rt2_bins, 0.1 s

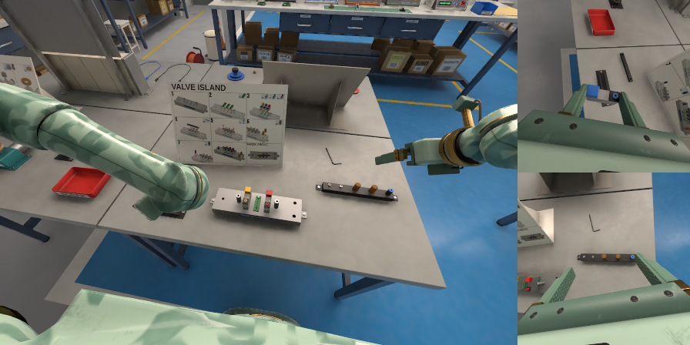R 511 -297 241, 54 12 -83, 20 -98 -1, 110. L 350 303 184, 26 66 -71, 93 -37 0, 55. Base. Camera 136 11 600, 61 9 -78, 15 -99 0

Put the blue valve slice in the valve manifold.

0 128 128 128 128 128 128 0 127 121 124 117 129 148 149 128 128 128
